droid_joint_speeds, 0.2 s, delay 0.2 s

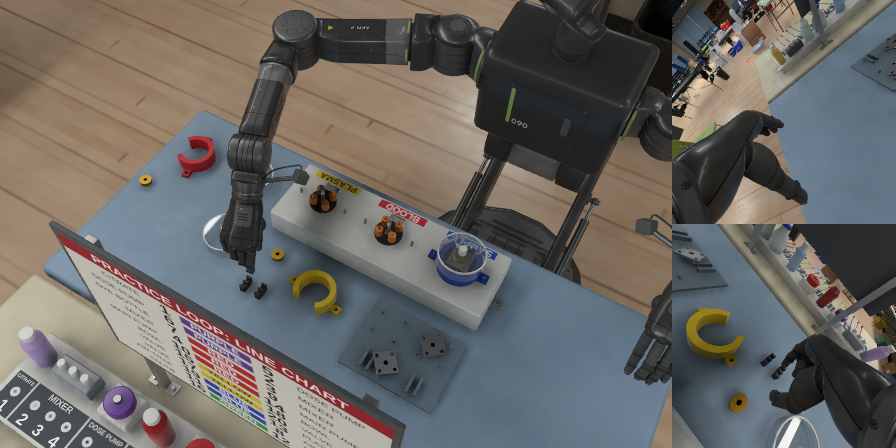R joints 96 67 -91 87 90 -48 -2, 590 -377 67, -1 1 -100, 93 37 0, 25, tips 15 19 124, 15 75 126, 7 43 74, -10 40 66, -22 39 60. L joints 84 82 -56 130 72 -79 47, 439 327 180, 0 0 -100, -100 0 0, 96, tips 15 12 123, 21 -106 124, 4 -106 125, -13 -107 122, -28 -104 102. Torso joints 169. Base. Camera 1130 148 1200, -50 -31 -81, -53 85 0

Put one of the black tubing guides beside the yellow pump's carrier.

[-0.10, -0.10, -0.02, -0.07, -0.32, 0.05, 0.50, 0.74, 0.000, 0.000, 0.000, 0.000, 0.000, 0.000, 0.000, 0.000, 0.000, 0.000, 0.000, 0.000, 0.000, 0.000, 0.000, 0.00, 0.01, 0.00, 0.01, 0.00, 0.00, 0.00, 0.00, 0.000, 0.000, 0.000, 0.000, 0.000, 0.000, 0.000, 0.000, 0.000, 0.000, 0.000, 0.000, 0.000, 0.000, 0.000, 0.001, 0.000, 0.000, 0.00]
